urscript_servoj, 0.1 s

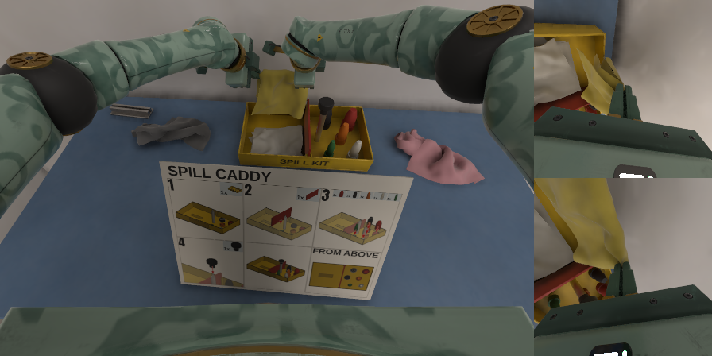R joints 96 3 -121 51 -128 61 -34, 708 -108 190, 64 -17 -75, 76 -5 65, 2. L joints 85 9 -98 48 89 -40 -46, 713 31 189, 60 -36 -72, 75 -7 66, 3. Torso joints 421. Base. Head 0 57. Camera 111 0 594, 54 0 -84, 0 -100 0
servoj([1.6673, 0.0593, -2.1180, 0.8822, -2.2380, 1.0566, -0.5924]) # right
rq_move(250) # right
servoj([1.4856, 0.1548, -1.7064, 0.8315, 1.5587, -0.6906, -0.8011]) # left
rq_move(249) # left
set_torso([0.421])
set_base([0.000, 0.000, 0.0000])
set_head([-0.0014, 0.9984])

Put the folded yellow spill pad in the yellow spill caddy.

servoj([1.6175, 0.0428, -2.1264, 0.8395, -2.2681, 1.0203, -0.5519]) # right
rq_move(244) # right
servoj([1.4390, 0.1224, -1.6975, 0.7624, 1.5402, -0.6424, -0.8524]) # left
rq_move(245) # left
